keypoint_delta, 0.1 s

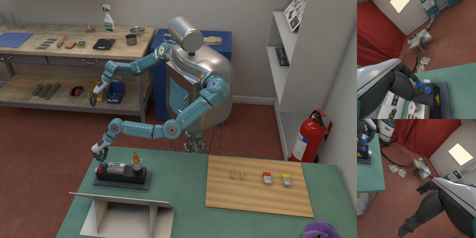R -478 1060 1457, 0 100 0, -84 0 -54, 96, tips 15 -12 123, 21 106 124, 4 106 125. L -424 1158 1080, 0 100 0, 88 0 48, 4, tips 15 -33 124, 16 -59 125, 7 -45 63. Base. Camera 1283, -1 64 77, 100 1 0

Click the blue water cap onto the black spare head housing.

R500500500 L499512498496500498504500502t505469485i506531484m500500500 B500500500
